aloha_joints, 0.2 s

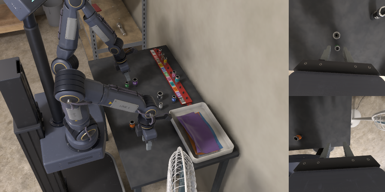R joints -20 -1 -35 124 -25 55 0, 308 -323 169, 0 0 -100, -1 -100 0, 40. L joints -28 21 -27 131 -32 21 29, 377 203 91, 22 0 -97, 0 -100 0, 40. Torso joints 504. Base. Camera 44 -1061 1225, 23 67 -70, 94 -33 0
[-0.481, 0.364, -0.478, 2.283, -0.555, 0.362, 0.514, 0.36, -0.356, -0.023, -0.609, 2.157, -0.438, 0.961, 0.003, 0.37, 0.504, 0.000, 0.000, 0.000]

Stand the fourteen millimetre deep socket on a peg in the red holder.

[-0.488, 0.444, -0.507, 2.311, -0.580, 0.259, 0.555, 0.36, -0.356, -0.024, -0.609, 2.158, -0.438, 0.960, 0.003, 0.37, 0.504, 0.000, 0.000, 0.000]
